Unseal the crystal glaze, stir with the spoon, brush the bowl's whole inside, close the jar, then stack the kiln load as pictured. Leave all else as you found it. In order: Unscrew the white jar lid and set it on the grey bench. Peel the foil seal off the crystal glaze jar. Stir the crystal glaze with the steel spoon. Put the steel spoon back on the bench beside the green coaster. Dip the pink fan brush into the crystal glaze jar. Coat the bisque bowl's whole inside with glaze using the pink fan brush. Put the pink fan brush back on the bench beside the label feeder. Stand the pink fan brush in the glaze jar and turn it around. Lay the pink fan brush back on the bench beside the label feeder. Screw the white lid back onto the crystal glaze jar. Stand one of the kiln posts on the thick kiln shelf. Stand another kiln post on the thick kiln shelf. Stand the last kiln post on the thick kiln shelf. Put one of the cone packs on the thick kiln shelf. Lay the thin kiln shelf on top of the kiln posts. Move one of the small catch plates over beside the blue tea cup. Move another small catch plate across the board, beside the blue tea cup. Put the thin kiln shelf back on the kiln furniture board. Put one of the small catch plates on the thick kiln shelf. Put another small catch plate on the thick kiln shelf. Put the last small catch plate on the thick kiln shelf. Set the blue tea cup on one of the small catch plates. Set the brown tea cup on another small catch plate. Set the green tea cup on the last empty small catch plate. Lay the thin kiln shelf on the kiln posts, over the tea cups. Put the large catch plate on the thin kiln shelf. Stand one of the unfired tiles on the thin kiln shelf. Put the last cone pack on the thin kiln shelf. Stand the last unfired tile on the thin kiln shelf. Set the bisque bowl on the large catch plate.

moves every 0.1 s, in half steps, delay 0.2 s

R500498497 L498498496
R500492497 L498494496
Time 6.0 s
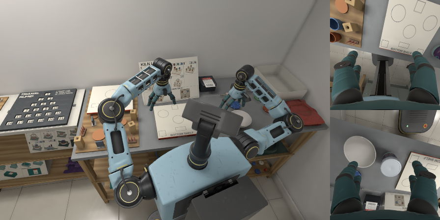C546 R598681434500600500407500462112t519434631i519566631m481566631r481434631e642659380 L498667423500600500593500538112t519566631i519434631m481434631r481566631e451624363

R498480496e500480500 L500480497e503484503
R498464496e500464500 L500466497e503466503
R498458496e500456500 L498460496e501458501
R498466496e500464500 L498468496e501466501
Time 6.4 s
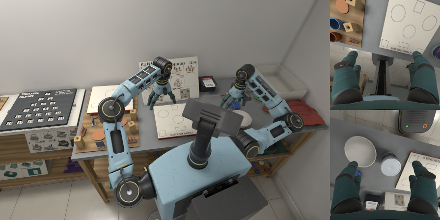C546 R598678434500600500407500462112t519434631i519566631m481566631r481434631e642656381 L498664423500600500593500538112t519566631i519434631m481434631r481566631e451621363

hold
hold
L499498499
hold
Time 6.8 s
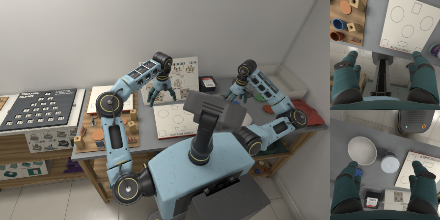C546 R598674434500600500407500462112t519434631i519566631m481566631r481434631e642652380 L498660423500600500593500538112t519566631i519434631m481434631r481566631e451617363

hold
hold
B500499501
R499498499 B497495504
B494489509
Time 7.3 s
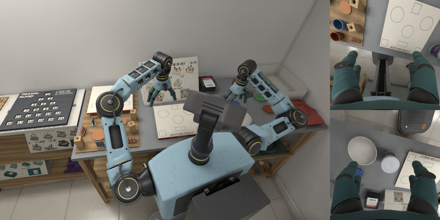C546 R598674434500600500407500462112t519434631i519566631m481566631r481434631e642652381 L498660423500600500593500538112t519566631i519434631m481434631r481566631e451617363

B490481515
B486474521
B482467526
B480461530
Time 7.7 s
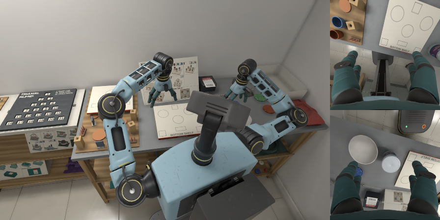C546 R600674436500600500409500459112t519434631i519566631m481566631r481434631e648652384 L500660421500600500591500541112t519566631i519434631m481434631r481566631e458617358

B477455535
B475450539
B473446542
B472444544
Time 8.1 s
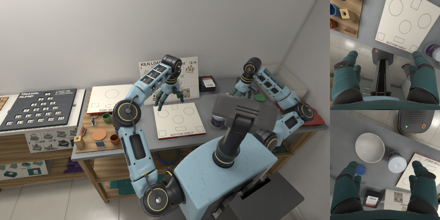C546 R608674440500600500413500450112t519434631i519566631m481566631r481434631e661652395 L510660416500600500587500550112t519566631i519434631m481434631r481566631e475617349

B471442546
B470440547
B470439548
B471440547
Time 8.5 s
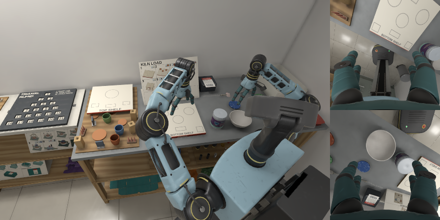C546 R618674448500600500421500439112t519434631i519566631m481566631r481434631e677652410 L524660411500600500579500561112t519566631i519434631m481434631r481566631e498617339

B471442546
B472444544
B474447541
B476452538
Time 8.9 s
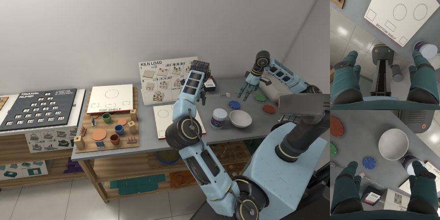C546 R627674458500600500430500428112t519434631i519566631m481566631r481434631e690652428 L539660407500600500570500572112t519566631i519434631m481434631r481566631e523617333

B478458534
B481463529
B484469524
B487476519
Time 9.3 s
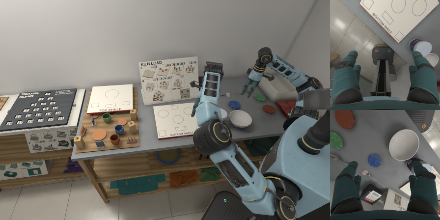C546 R633674466500600500439500421112t519434631i519566631m481566631r481434631e698651443 L551660406500600500561500579112t519566631i519434631m481434631r481566631e542617330

B491483514
B495490508
hold
hold
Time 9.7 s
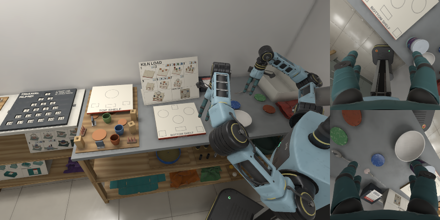C546 R636674470500600500443500418112t519434631i519566631m481566631r481434631e701651449 L557660406500600500557500582112t519566631i519434631m481434631r481566631e551617330

hold
hold
hold
hold
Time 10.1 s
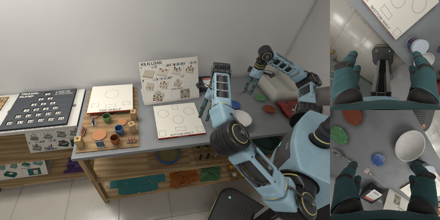C546 R635674470500600500443500418112t519434631i519566631m481566631r481434631e701652449 L557660406500600500557500582112t519566631i519434631m481434631r481566631e551617330

hold
hold
hold
hold
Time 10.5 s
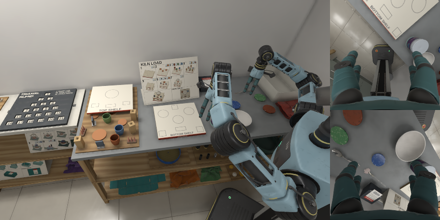C546 R635674470500600500443500418112t519434631i519566631m481566631r481434631e701652449 L557660406500600500557500582112t519566631i519434631m481434631r481566631e551617330

hold
R466508475500502500500t500505500i500495500m500495500r500505500 L516524503523514510500t500497501i500503501m500503501r500497501
R429516453 L530548511546530520500t500493503i500511504m500511504r500489504
R403520435500504500500t500505500 L542564513561540525500t500496500i500505500m500505500r500495500
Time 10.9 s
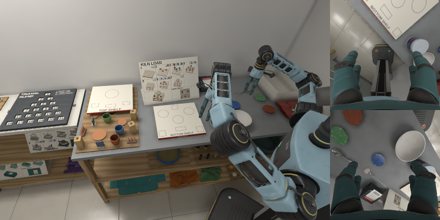C546 R634674470500600500443500418112t519435631i519565631m481565631r481435631e701650450 L558661407498600503558498581112t519566631i519434631m481434631r481566631e550617329

R396520431t500504500i500496500m500496500r500504500 L545566513567542525500t500494502i500510503m500510503r500490503
R397522432500504503500t500501500i500499500m500499500r500501500 L548568516567542525500t500486502i500523503m500523503r500477503
R400524435500504503500t500507501i500489502m500489502r500511502e417416506 L548570519567544525500t500499500i500501500m500501500r500499500
R400524435499504504500t500502500i500498500m500498500r500502500 L548570519567546525500t500493501i500512501m500512501r500488501
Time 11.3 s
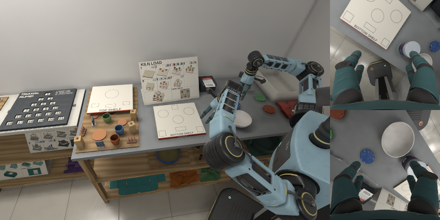C546 R613679457501600501441501419102t519441631i519559631m481559631r481441631e691631452 L565675412487587547580481557087t519554634i519451635m481451635r481549635e542619317

R399524433499504504500t500507501i500489502m500489502r500511502 L549570517567546525500t500506498i500492497m500492497r500508497
R396524433t500498499i500503499m500503499r500497499 L549570517567546525500t500496500i500506500m500506500r500494500
R402522436499504504500t500505501i500492501m500492501r500508501 L550568516564544522500t500507497i500487496m500487496r500513496e461642489
R432516453t500497499i500505498m500505498r500495498e436480494 L546552512552536517500t500506498i500489497m500489497r500511497e468678476
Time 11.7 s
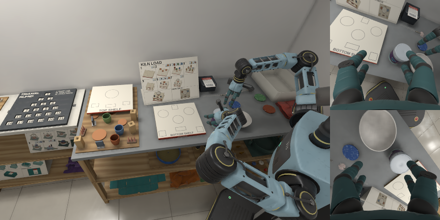C546 R595684446501600501439501421092t519445632i519553633m481553633r481447633e673618451 L574687417493559580595480523087t519554633i519451634m481451634r481549634e536629313

L534534507536524511500e485702463
L527518506526518507500e518732449
R503498497499500501500 L514518505520512507500e559748440
Ri500501500m500501500r500499500 L504520504520510507500e597736439
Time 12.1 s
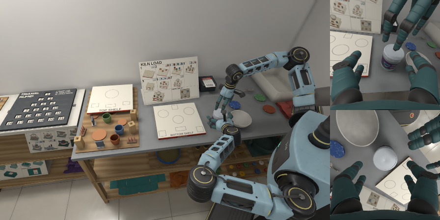C546 R589685441500600500438500421097t519443631i519556631m481556631r481444631e664616450 L581692419504541591599483503105t519561631i519440631m481440631r481560631e533662308

L494526500520506507500e614692444
L494528500520506507500e598628456
L504536504528512511500e579584460
L522548514543524517500e562556464
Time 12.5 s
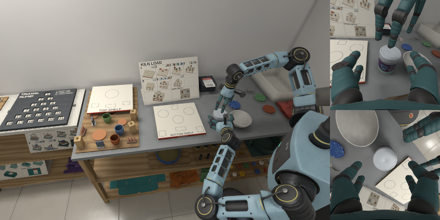C546 R589685441500600500438500421098t519443631i519557631m481557631r481443631e664616450 L581696420507532594599487497105t519561631i519439631m481439631r481561631e549697299

L526552516548528519500e542538474
L517536508535518512500e523518486
Le508506494
L503504497
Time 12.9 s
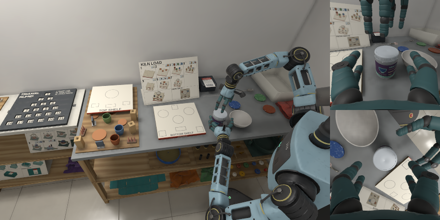C546 R589685441500600500438500421098t519443631i519557631m481557631r481443631e664616450 L585703423519509598598500481106t519561631i519439631m481439631r481561631e558705294

hold
hold
hold
hold
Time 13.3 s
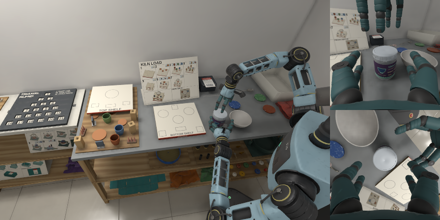C546 R589685441500600500438500421098t519443631i519557631m481557631r481443631e664616450 L585703422519508598598500481106t519561631i519439631m481439631r481561631e558705294

L501498496
R503496497
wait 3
R500516497500514500500 L508522515500494500500t500497500i500503500m500503500r500497500e540528512
R500534497500528500500 L514546532500486500500t500495501i500508502m500508502r500492502e585550522
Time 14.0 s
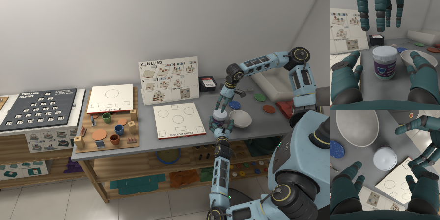C546 R589685441500600500438500421098t519443631i519557631m481557631r481443631e664616450 L585703422519508598598500481106t519561631i519439631m481439631r481561631e558705294

R500544497500540500500 L518564543500482500500t500498500i500502500m500502500r500498500e618560530
R501546499500542500500 L518564546500480500500t500494501i500511502m500511502r500489502e622550534
R501548499501538501500 L515552546500484500500t500501499i500498499m500498499r500502499e601534540
R501550499501532501500 L512536546t500496501i500507501m500507501r500493501e573516544
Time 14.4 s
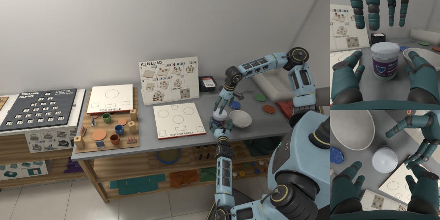C546 R589692441500600500423500436098t519443631i519557631m481557631r481443631e662617451 L587713430511508599599500489096t519557632i519444632m481444632r481556632e575714299

R500546497500522500500 L508522545500494500500t500503499i500495498m500495498r500505498
R500540497 L506512541i500496499m500496499r500504499
R501536496 L503504527
R501530496
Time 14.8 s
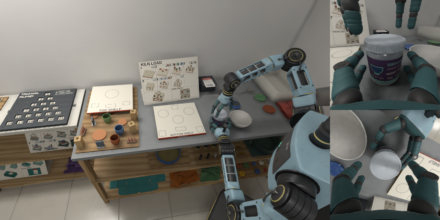C546 R589701441500600500414500449098t519443631i519557631m481557631r481443631e659618451 L589718438506508599600500494096t519557631i519445632m481445632r481555632e585715307

R503520497 L500498500
R500508497501500501500
hold
hold
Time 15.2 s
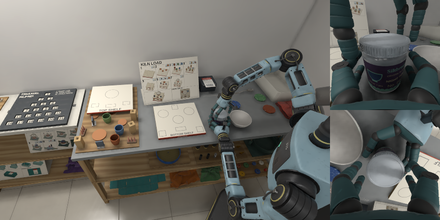C546 R589705441500600500414500449098t519443631i519557631m481557631r481443631e658619452 L589718440506508600600500494099t519558631i519442631m481443631r481558631e585715308

hold
Rt500505500i500495500m500495500r500505500 Lt500495500i500504500m500504500r500496500
hold
Rt500505500 Lt500495500i500504500m500504500r500496500
Rt500505500i500495500m500495500r500505500 Lt500495500i500504500m500504500r500496500
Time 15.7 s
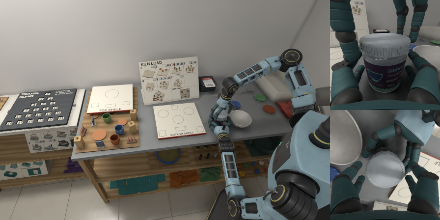C546 R589705441500600500414500449091t519447631i519554631m481554631r481446631e658619451 L589718440506508600600500494093t519555631i519445631m481445631r481555631e585715308

Rt500505500i500495500m500495500r500505500 Lt500495500i500504500m500504500r500496500
Rt500505500i500495500m500495500r500505500 Lt500495500i500504500m500504500r500496500
Rt500505500i500495500m500495500r500505500 Lt500495500i500504500m500504500r500496500
Rt500505500i500495500m500495500r500505500 Lt500495500i500504500m500504500r500496500
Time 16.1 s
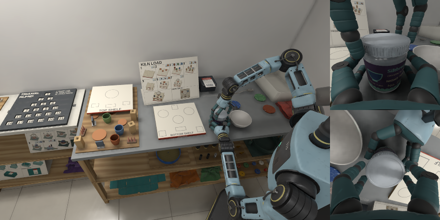C546 R589705441500600500414500449080t519453631i519549631m481549631r481451631e658619451 L589718440506508599600500494083t519549631i519449631m481449631r481551631e585715308

Rt500505500i500495500m500495500r500505500 Lt500499500i500504500m500504500r500496500
Rt500500501i500495500m500499500r500505500 Li500499500m500499500r500496500
Ri500500501r500505500 Lt500499500i500501500m500501500r500499500
Rt500506500i500492500m500492500r500507500 Lt500489500i500515500m500515500r500486500
Rt500517498i500477498m500476498r500522498 Lt500479499i500531498m500531498r500471498
Rt500526496i500463493m500462494r500536494 Lt500472496i500541493m500541493r500460493
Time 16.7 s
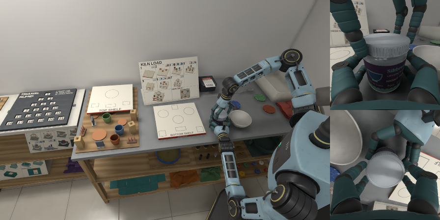C546 R589705441500600500414500449072t519456631i519545631m481546631r481457631e658619451 L589718440506508600600500494078t519546631i519452631m481452631r481546631e585715308

Rt500527495i500460491m500459492r500539491
Lt500473497
Rt499525496 Li500540493
Lm500540493
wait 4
R501498496
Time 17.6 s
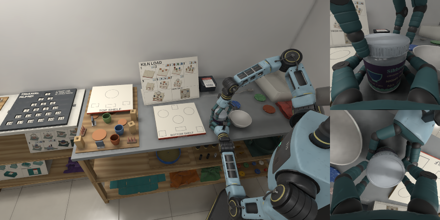C546 R589705441500600500414500449070t519458631i519544631m481545631r481458631e658619451 L589718440505508600600500495077t519545631i519452631m481453631r481545631e586715308

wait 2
R501498496500456500500 L500498497500506500500
R501498496500412500500e503518508 L500498497500510500500e465492503
R501496496501382499500 L500498497500514500500
R501496496501372499500 L501498499500516500500
R501498496500370500500e503518508 L500498500500518500500
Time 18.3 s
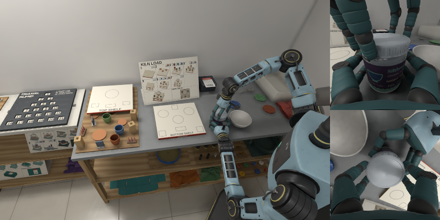C546 R589705441500600500441500419070t519458631i519544631m481545631r481458631e659621452 L589718440508509599600500492077t519545631i519453631m481453631r481546631e583715308

R500498497500372500500t499527495i500459490m500458491r500540490 L499498499500516500500
R500498497500374500500e502518507 L499498499500516500500
R501496496501374499500 L499498499500514500500
R501498496501374499500e496498499 L500498500500516500500
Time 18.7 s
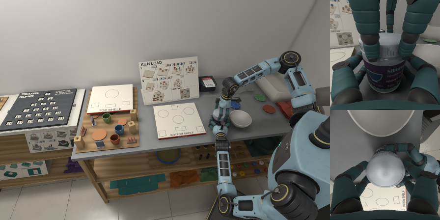C546 R589705441499600500517500401070t519458631i519544631m481545631r481458631e660624454 L589718440517509598598500483077t519545631i519453631m481453631r481546631e571710309

R501498496501374499500 L499498499500514500500
R501496496500374500500 L499498499500514500500
R501498496500374500500 L499498499500514500500
R500498497500376500500e500498500 L499498501500514500500
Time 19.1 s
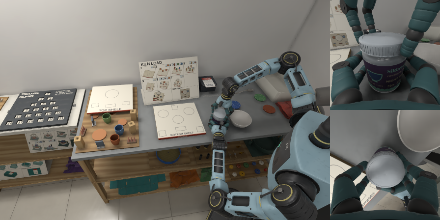C546 R589705441500600500582500443070t519458631i519544631m481545631r481458631e660624454 L589718440525508596597500475077t519545631i519453631m481453631r481546631e561704312

R500496497500376500500 L497498500500514500500
R500496497500376500500 L497498500500514500500
R501498496500374500500 L496498499500514500500
R501498496501374501500e497496497 L499498499500514500500
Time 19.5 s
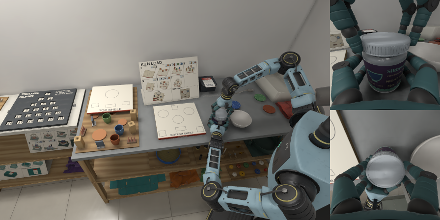C546 R589705441500600500598500518070t519458631i519544631m481545631r481458631e660624454 L589718440533508594594500467077t519545631i519453631m481453631r481546631e552694316

R503498497501374501500 L499498499500514500500
R501496499500376500500 L499498499499514501500
R500496497500376500500 L497498497497514500500
R500498497500376500500e496496499 L499498499500514500500
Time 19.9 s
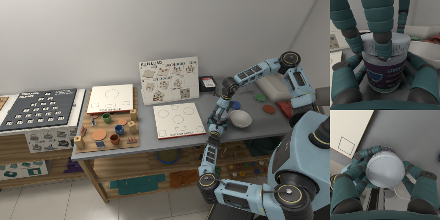C546 R589705441500600500549500587070t519458631i519544631m481545631r481458631e660624454 L589718440541508591591500459077t519545631i519453631m481453631r481546631e547686321

R500498497500374500500 L499498499500514500500
R503496497500374500500 L500498497500514500500
R501498499499374501500 L500498497500514500500
R501498499499376501500e499498499 L500498497500514500500
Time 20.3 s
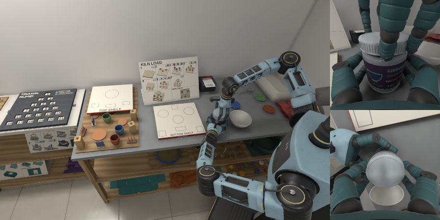C546 R589704441500600501482500598070t519458631i519544631m481545631r481458631e660624454 L588718440548508587588500452076t519545631i519453631m481453631r481545631e546678326

R500496497500376500500 L500498497500514500500
R500496497500376500500 L501498499500514500500
R500498497500374500500 L500498497500514500500
R500498497499374499500 L501498499499514501500
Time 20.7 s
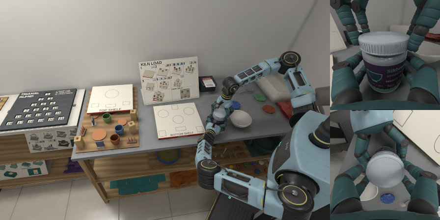C546 R589704441500600501418500557070t519458631i519544631m481545631r481458631e660624454 L588718440555508583583500445077t519545631i519453631m481453631r481545631e546674330

R501498499499382499500e500516506 L501498499500514500500
R501498499500420500500 L501498499500510500500
R503498497500460500500
R501498496
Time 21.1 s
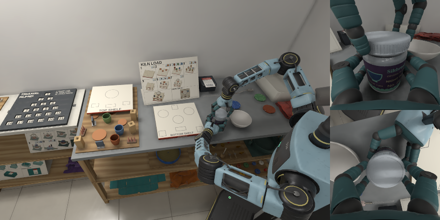C546 R589704441500600500401500490070t519458631i519544631m481545631r481458631e661626455 L588718440561509579579500438077t519545631i519453631m481453631r481545631e547671333

hold
R500498497
R500496497
R500488497
R500480497500502500500
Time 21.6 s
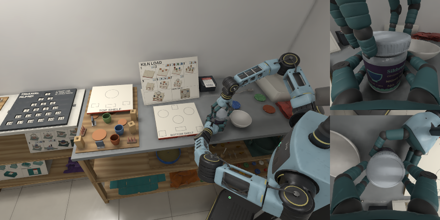C546 R589704441500600500401500484070t519458631i519544631m481545631r481458631e661626455 L588718440562509578579500438077t519545631i519453631m481453631r481545631e547671333

R500472497500512500500
R503468497500524500500
R501464499500534500500
R501466499500538500500
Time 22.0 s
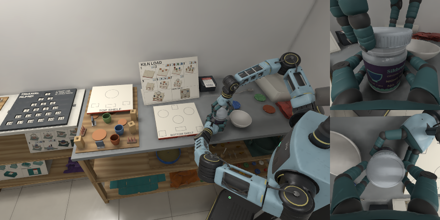C546 R589701441500600500401500489070t519458631i519544631m481545631r481458631e662625454 L588718440562509578579500438077t519545631i519453631m481453631r481545631e547671333

R500476497500528500500
hold
hold
hold
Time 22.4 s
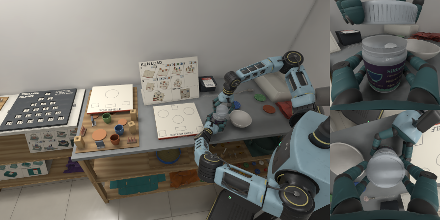C546 R589696441500600500400500509070t519458631i519544631m481545631r481458631e662623453 L588718440562509578579500438077t519545631i519453631m481453631r481545631e547671333

R503486503500522500500
R505474510500542500500
R508470515500558500500e510494498
R508476518501564499500e508496500
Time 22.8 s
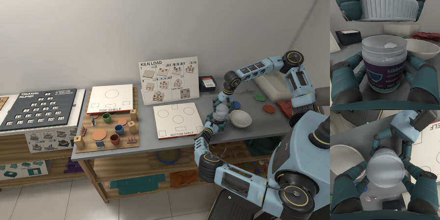C546 R589694442500600500401500516070t519458631i519544631m481545631r481458631e663622453 L588718440562509578579500438077t519545631i519453631m481453631r481545631e547671333

R507482519501568499500e507496498
R507486519501568499500e504496498
R508488521500568500500
R510490522501566501500
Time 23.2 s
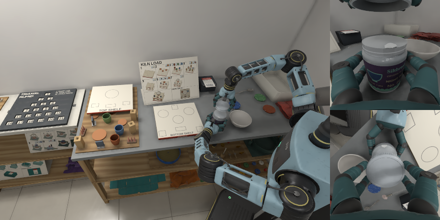C546 R590690446500600500419500559070t519458631i519544631m481545631r481458631e665621453 L588718440562509578579500438077t519545631i519453631m481453631r481545631e547671333

R508492524501566501500
R508496524501566499500
R508498524501566499500
R508500524501566499500
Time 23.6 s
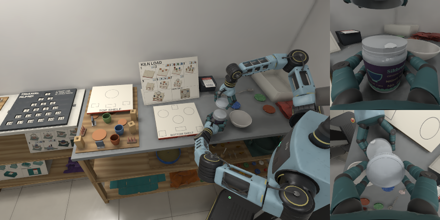C546 R591689450500600500446500584070t519458631i519544631m481545631r481458631e667620453 L588718440562509578579500438077t519545631i519453631m481453631r481545631e547671333

R508502524501568501500
R508504524501568501500
R508506521501566501500
R508508521500566500500e499504501
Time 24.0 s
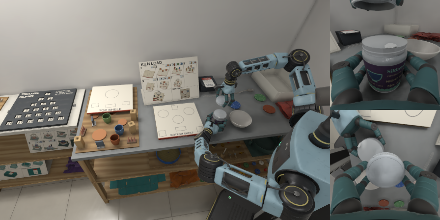C546 R593689456500600500491500600070t519458631i519544631m481545631r481458631e668619452 L588718440562509578579500438077t519545631i519453631m481453631r481545631e547671333

R508510521500566500500e500506503
R508512521501568499500e499504501
R508516518503566500500
R507516517503566500500
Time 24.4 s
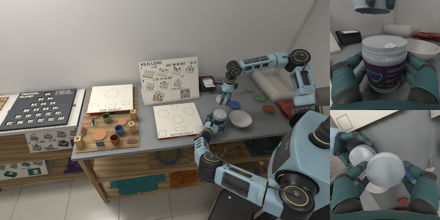C546 R594691459500600500528500596070t519458631i519544631m481545631r481458631e669620452 L588718440562509578579500438077t519545631i519453631m481453631r481545631e547671333

R505518515500566500500
R506518514500568500500
R506520511500568500500
R505522510501566501500
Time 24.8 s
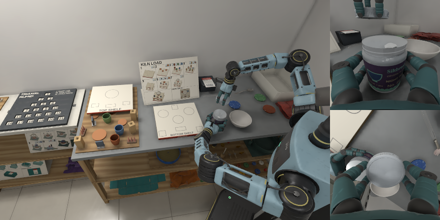C546 R595694463500600500565500576070t519458631i519544631m481545631r481458631e668620452 L588718440562509578579500438077t519545631i519453631m481453631r481545631e547671333

R503522508501566501500
R505526507501566501500
R503542505501560499500
R504564504500548500500e478518510
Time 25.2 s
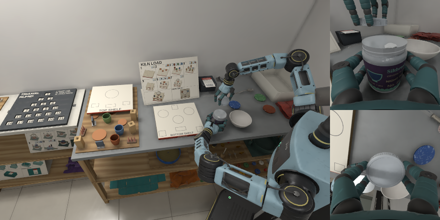C546 R596699465500600500591500543070t519458631i519544631m481545631r481458631e668619452 L588718440562509578579500438077t519545631i519453631m481453631r481545631e547671333

R503592503500530500500e471532514
R503608500
R503590497
R501558496
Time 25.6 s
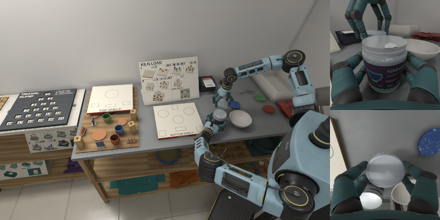C546 R596715467501600500599499515070t519458631i519544631m481545631r481458631e663624454 L588718440562509578579500438077t519545631i519453631m481453631r481545631e547671333

R501534496
R501528496
R501528499
R501526499
